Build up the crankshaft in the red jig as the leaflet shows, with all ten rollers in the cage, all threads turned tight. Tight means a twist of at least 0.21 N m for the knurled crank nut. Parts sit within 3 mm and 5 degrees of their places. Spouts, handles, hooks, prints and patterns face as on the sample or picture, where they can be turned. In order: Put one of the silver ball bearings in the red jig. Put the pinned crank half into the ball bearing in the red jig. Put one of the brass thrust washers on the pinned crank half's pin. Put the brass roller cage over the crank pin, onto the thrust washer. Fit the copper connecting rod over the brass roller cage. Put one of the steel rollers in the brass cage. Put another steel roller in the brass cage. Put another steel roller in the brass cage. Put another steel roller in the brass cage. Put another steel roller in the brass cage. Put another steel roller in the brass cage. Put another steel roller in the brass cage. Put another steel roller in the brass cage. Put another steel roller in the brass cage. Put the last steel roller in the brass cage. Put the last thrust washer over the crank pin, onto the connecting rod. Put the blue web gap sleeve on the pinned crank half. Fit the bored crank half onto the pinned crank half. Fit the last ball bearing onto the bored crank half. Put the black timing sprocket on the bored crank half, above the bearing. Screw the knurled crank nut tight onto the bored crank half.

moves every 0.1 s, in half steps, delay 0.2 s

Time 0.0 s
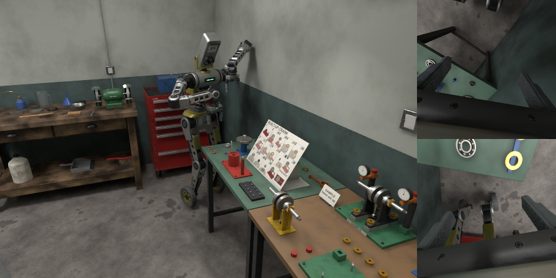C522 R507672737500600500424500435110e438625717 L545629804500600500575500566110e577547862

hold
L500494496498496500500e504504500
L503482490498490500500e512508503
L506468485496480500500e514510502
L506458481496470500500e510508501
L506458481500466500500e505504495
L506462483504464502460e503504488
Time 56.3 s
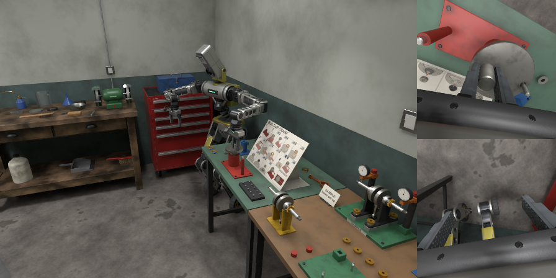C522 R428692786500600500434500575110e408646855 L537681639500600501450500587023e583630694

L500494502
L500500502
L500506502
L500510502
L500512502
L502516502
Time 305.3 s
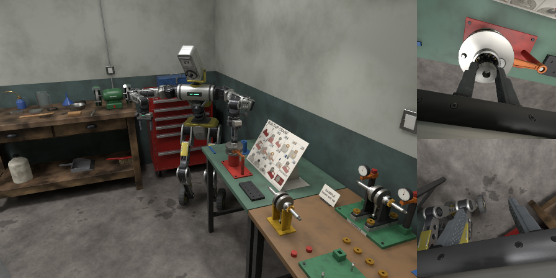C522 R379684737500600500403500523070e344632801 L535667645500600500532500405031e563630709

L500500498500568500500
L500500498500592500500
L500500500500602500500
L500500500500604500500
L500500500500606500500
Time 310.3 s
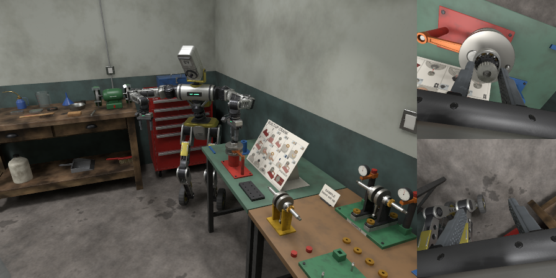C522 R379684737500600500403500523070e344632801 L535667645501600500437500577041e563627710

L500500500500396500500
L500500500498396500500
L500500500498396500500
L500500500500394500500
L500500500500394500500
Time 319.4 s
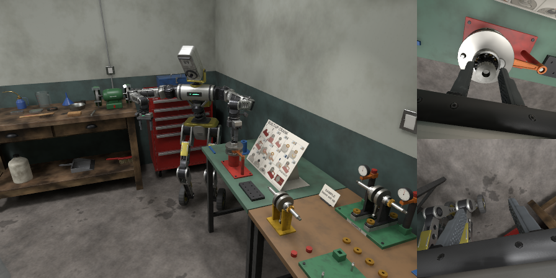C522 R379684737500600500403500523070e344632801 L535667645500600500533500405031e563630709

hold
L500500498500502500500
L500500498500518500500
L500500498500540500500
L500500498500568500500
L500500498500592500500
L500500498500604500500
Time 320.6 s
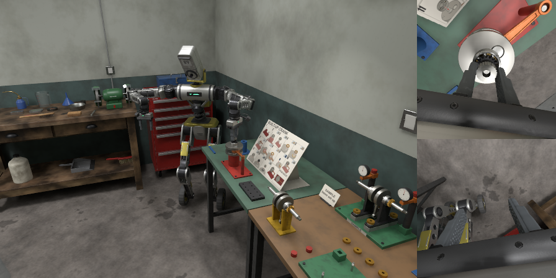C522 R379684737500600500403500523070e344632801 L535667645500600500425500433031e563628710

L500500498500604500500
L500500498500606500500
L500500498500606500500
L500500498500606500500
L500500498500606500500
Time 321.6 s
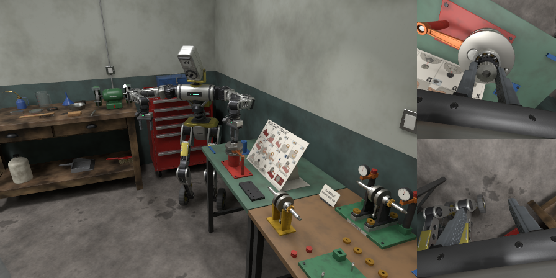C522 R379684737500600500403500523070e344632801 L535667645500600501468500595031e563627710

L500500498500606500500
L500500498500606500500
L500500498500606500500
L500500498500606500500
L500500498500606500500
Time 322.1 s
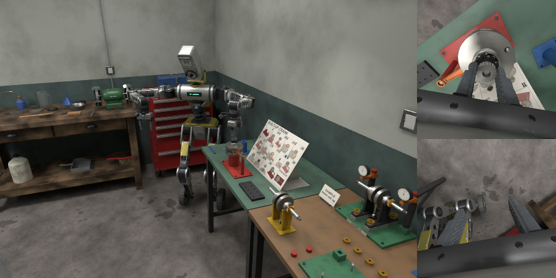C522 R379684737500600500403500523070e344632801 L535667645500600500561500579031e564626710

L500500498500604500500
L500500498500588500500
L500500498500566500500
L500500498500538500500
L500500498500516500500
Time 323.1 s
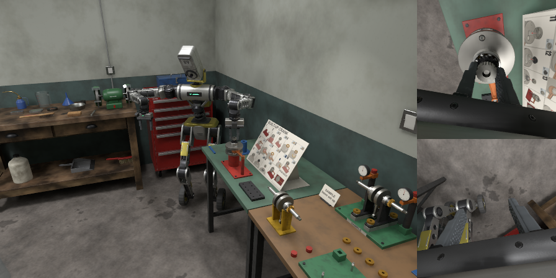C522 R379684737500600500403500523070e344632801 L535668645500600500600500490031e564626710

hold
L500500502500492500500
L500500500500472500500
L500502500500448500500
L500502500500424500500
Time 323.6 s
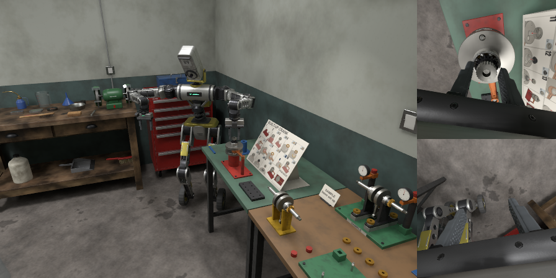C522 R379684737500600500403500523070e344632801 L535667645500600500600500496041e564626710

L500500500500408500500
L500500500500400500500
L500500500500400500500
L500500500500400500500
L500500500500400500500
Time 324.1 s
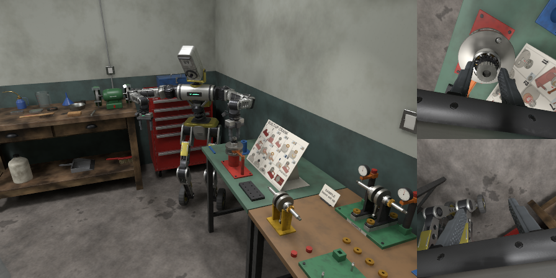C522 R379684737500600500403500523070e344632801 L535668645500600500573500568041e564627710

L500500500500400500500
L500500500500398500500
L500500500500398500500
L500500500500400500500
L500500500500400500500
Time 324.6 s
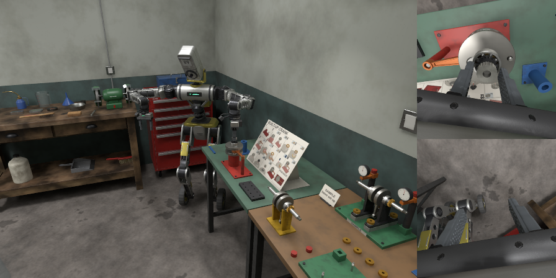C522 R379684737500600500403500523070e344632801 L535668645500600500486500599041e563627710

L500500500500400500500e502494500
L500500500500400500500
L500500500500400500500
L500500500500400498500
L500500500500400498500
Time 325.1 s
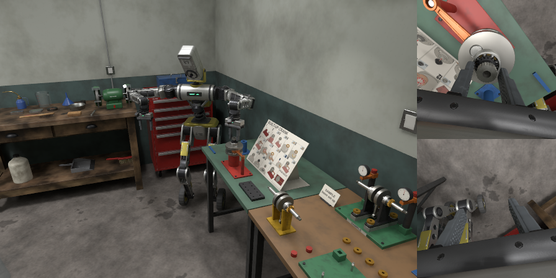C522 R379684737500600500403500523070e344631801 L535668645500600500408500538041e564627710

L500500500500400500500
L500500500498400500500
L502500500500398500500
L500500500500398500500
L500500500500400500500
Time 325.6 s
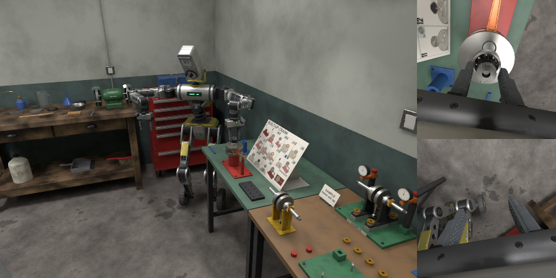C522 R379684737500600500403500523070e344631801 L535668645500600500411500455041e563628710

L500500500500400500500
L500500500500400500500
L500500500500400500500
L500500500500400500500
L500500500500408500500
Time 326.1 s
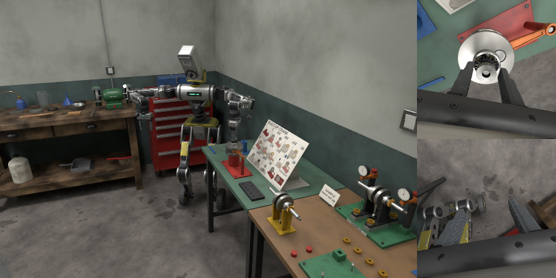C522 R379684737500600500403500523070e344631801 L535668645500600500485500401041e563629710

L500500500500426500500
L500500500500450500500
L500500500500476500500
hold
hold
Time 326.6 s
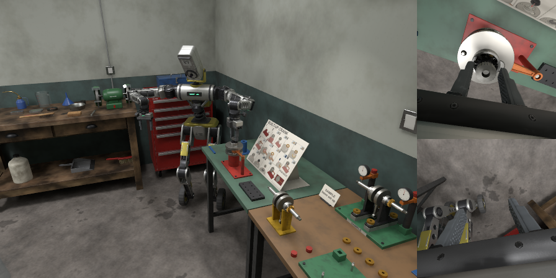C522 R379684737500600500403500523070e344631801 L535668645500600500550500413041e563630709

L500500500500502500474
hold
hold
hold
L500500498500508500500
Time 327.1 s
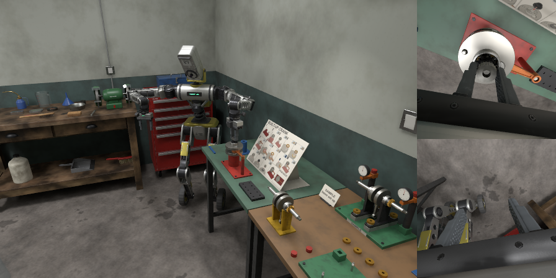C522 R379684737500600500403500523070e344631801 L535668645500600500550500413031e563630709

L500500498500528500500
L500500498500556500500
L500500498500584500500
L500500498500600500500
L500500498500606500500
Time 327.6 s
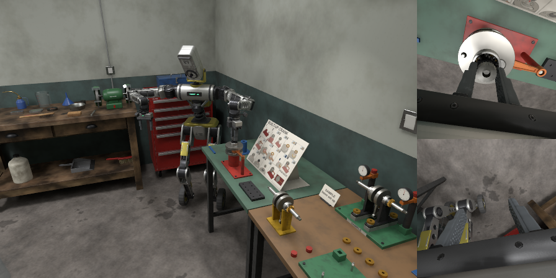C522 R379684737500600500403500523070e344631801 L535668645500600500513500401031e563629709

L500500498500610500500
L500500498500610500500
L500500498500608500500
L500500498500608500500
L500500498500610500500
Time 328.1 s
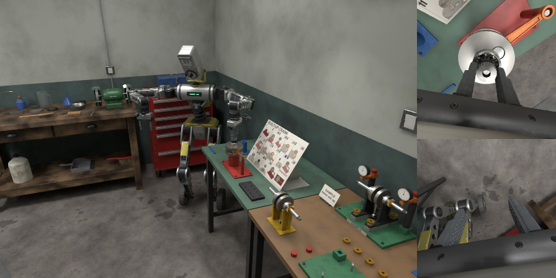C522 R379684737500600500403500523070e344631801 L535668645500600500430500429031e563628710

L500500498500610500500
L500500498500608500500
L500500498500608500500
L500500498500610500500
L500500498500610500500
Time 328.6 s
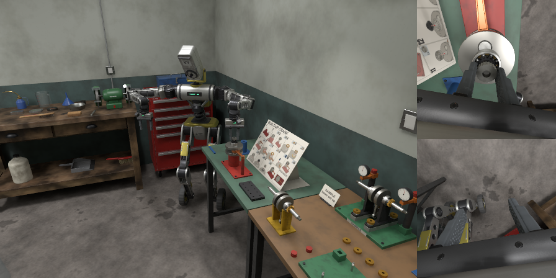C522 R379684737500600500403500523070e344631801 L535668645500600500402500522031e563628710

L500500498500610500500
L500500498500610500500
L500500498500608500500
L500500498500608500500
L500500498500604500500
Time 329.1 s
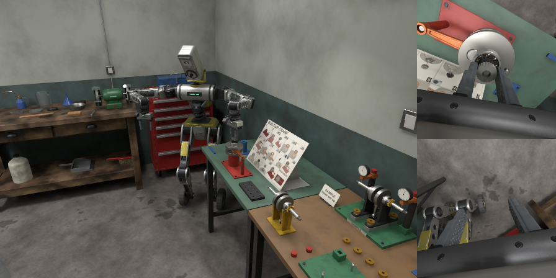C522 R379684737500600500403500523070e344631801 L535668645500600500477500597031e564627710

L500500498500592500500
L500500498500576500500
L500500498500562500500
L500500498500552500500
L500500498500546500500
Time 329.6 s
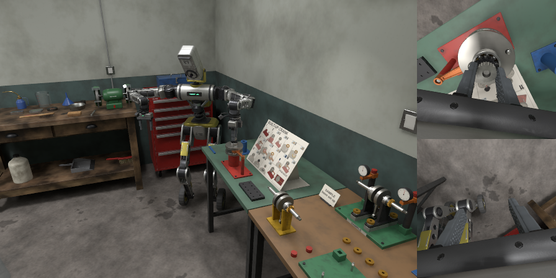C522 R379684737500600500403500523070e344631801 L535668645500600500549500587031e564626710

L500500498500546500500
L500500498500548500500
L500500498500548500500
L500500500500548500500
L498500502500544500500
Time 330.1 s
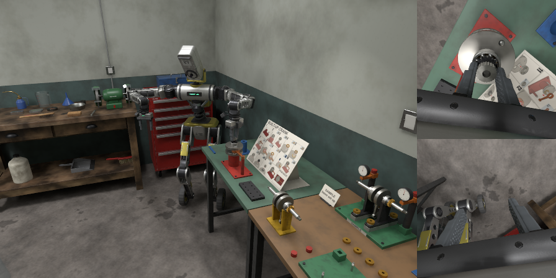C522 R379684737500600500403500523070e344631801 L536668645500600500581500559031e564626710

L500500500500534500500
L500500500500524500500
hold
L500500500500506500500
hold
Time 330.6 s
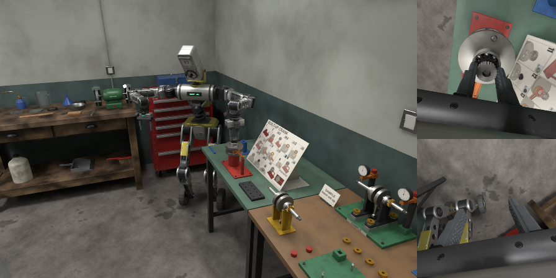C522 R379684737500600500403500523070e344631801 L535668645500600500595500533030e564626710

hold
L500500500500508500500
L500500500500516500500
L500500500500524500500
L500500500500526500500
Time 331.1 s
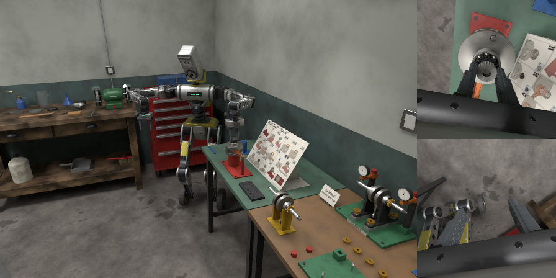C522 R379684737500600500403500523070e344631801 L535668645500600500595500530030e564626710

L500500500500524500500
L500500502500520500500
hold
hold
hold
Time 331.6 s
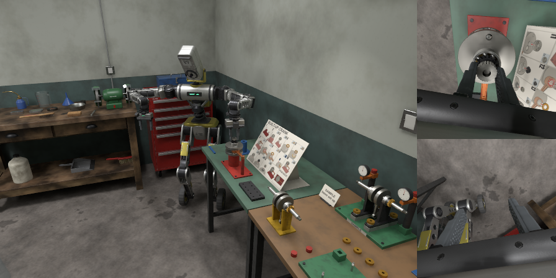C522 R379684737500600500403500523070e344631801 L535668645500600500599500513030e564626710

L500500500502506500511
hold
L500500500500504500500
hold
hold
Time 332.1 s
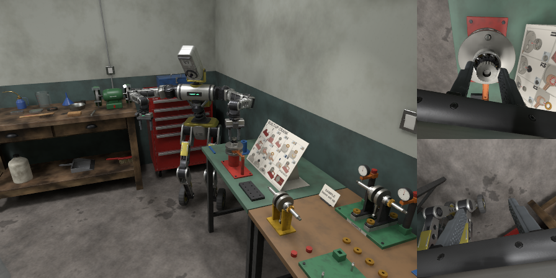C522 R379684737500600500403500523070e344631801 L535668645500600500599500511041e564626710

hold
L500488500
L501472504
L503456523
L509446543500500500529
L516454568
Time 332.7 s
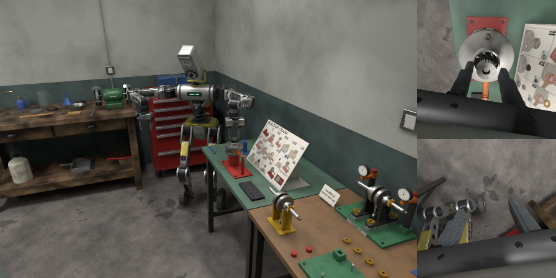C522 R379684737500600500403500523070e344631801 L535664646500600500599500511041e565624711

L518466585
L517478575
L511484554
L506492531
L502496514
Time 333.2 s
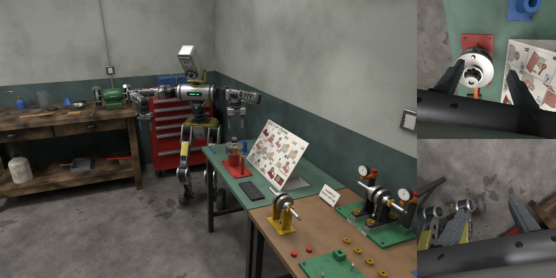C522 R379684737500600500403500523070e344631801 L540654664500600500599500511070e579623721

L499498506
L500500502
hold
hold
hold
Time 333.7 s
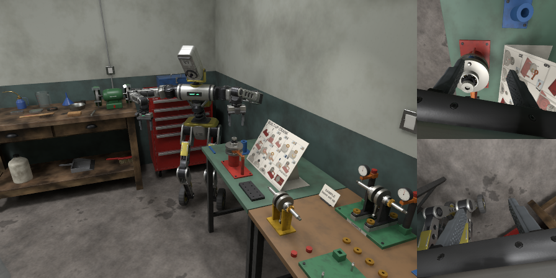C522 R379684737500600500403500523070e344631801 L540653667500600500599500511070e580623722

hold
hold
hold
hold
hold
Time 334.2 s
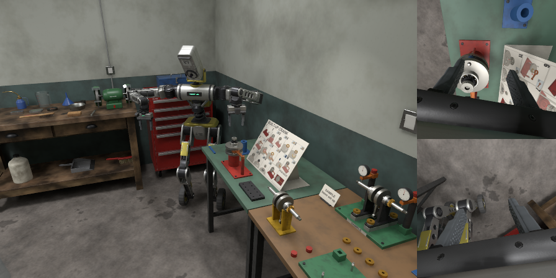C522 R379684737500600500403500523070e344631801 L540653667500600500599500511070e580623722

hold
hold
hold
hold
hold
